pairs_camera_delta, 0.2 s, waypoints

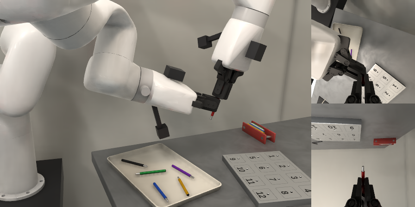R 119 -2 772, 92 23 31, -24 -31 92, 5. L 154 -36 768, -31 92 23, 68 4 73, 5. Camera 395, 1 -95 -32

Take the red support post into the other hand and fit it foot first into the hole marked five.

R: position x=+0 y=+0 z=+0 grip=+20 | L: position x=+0 y=+0 z=+0 grip=-5
